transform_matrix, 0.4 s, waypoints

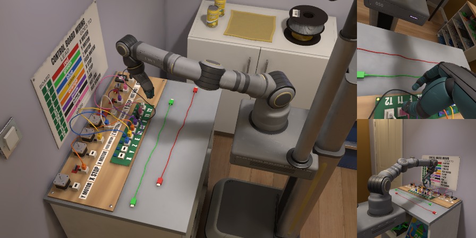R 534 29 992, 13 -27 -95, -73 62 -28, 15, tips 13 20 104, 13 59 105, 5 37 62. Base. Camera 163 991 1960, 17 -65 -74, -97 -25 0
matrix: -0.668 -0.732 0.133 0.534 -0.735 0.622 -0.271 0.029 0.115 -0.279 -0.953 0.992; gripper: 0.015; thumb: 0.013 0.020 0.104; index: 0.013 0.059 0.105; middle: 0.005 0.037 0.062
base: 0.000 0.000 0.000

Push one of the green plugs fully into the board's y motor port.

matrix: -0.421 -0.907 0.030 0.493 -0.817 0.364 -0.447 -0.012 0.395 -0.213 -0.894 0.983; index: 0.012 0.059 0.105; middle: 0.005 0.037 0.061
